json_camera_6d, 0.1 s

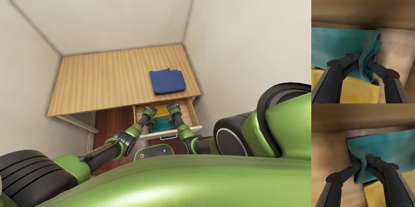R 153 166 1051, -20 60 77, -97 1 -26, 6, tips 0 -11 144, 12 13 147, -12 10 146. L -44 196 1036, 25 53 81, -95 28 11, 5, tips 0 11 145, 12 -12 146, -12 -12 146. Base. Head -12 64. Camera 1712, 0 -44 -90
{"right": {"position": [0.153, 0.166, 1.051], "rotation": [0.159, 0.801, -0.578, -0.966, 0.006, -0.257], "gripper": 0.006, "thumb": [0.000, -0.011, 0.144], "index": [0.012, 0.013, 0.147], "middle": [-0.012, 0.010, 0.146]}, "left": {"position": [-0.044, 0.196, 1.036], "rotation": [0.164, 0.799, -0.579, -0.954, 0.278, 0.113], "gripper": 0.005, "thumb": [0.000, 0.011, 0.145], "index": [0.012, -0.012, 0.146], "middle": [-0.012, -0.012, 0.146]}, "base": [0.000, 0.000, 0.000], "head": [-0.211, 1.116]}

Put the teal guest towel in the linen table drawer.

{"right": {"position": [0.153, 0.169, 1.053], "rotation": [0.157, 0.804, -0.573, -0.968, 0.011, -0.250], "gripper": 0.000, "thumb": [0.000, 0.000, 0.140], "index": [0.012, 0.002, 0.143], "middle": [-0.012, 0.002, 0.143]}, "left": {"position": [-0.043, 0.198, 1.039], "rotation": [0.164, 0.799, -0.579, -0.954, 0.278, 0.112], "gripper": 0.000, "thumb": [0.000, -0.002, 0.139], "index": [0.012, -0.003, 0.143], "middle": [-0.012, -0.001, 0.142]}, "base": [0.000, 0.000, 0.000], "head": [-0.210, 1.116]}
